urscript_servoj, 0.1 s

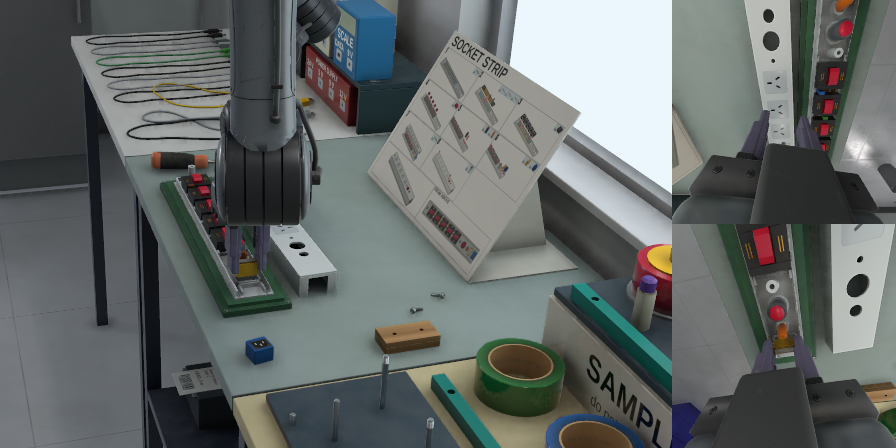R joints -6 25 -72 108 -12 -82 -4, 97 -20 54, -1 1 -100, 100 0 -1, 29. L joints 53 34 -113 121 -64 -49 68, 178 141 107, 0 0 -100, -98 22 0, 41. Torso joints 638. Base. Camera -280 -1317 786, 33 83 -44, 94 -34 5
servoj([-0.1133, 0.4375, -1.2546, 1.8856, -0.2152, -1.4268, -0.0746]) # right
rq_move(178) # right
servoj([0.9197, 0.6014, -1.9750, 2.1054, -1.1193, -0.8477, 1.1930]) # left
rq_move(145) # left
set_torso([0.638])
set_base([0.000, 0.000, 0.0000])

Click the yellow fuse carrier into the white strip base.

servoj([-0.1118, 0.4356, -1.2552, 1.8786, -0.2127, -1.4216, -0.0726]) # right
rq_move(255) # right
servoj([0.9196, 0.6005, -1.9754, 2.1055, -1.1202, -0.8497, 1.1945]) # left
set_base([0.000, 0.000, 0.0002])
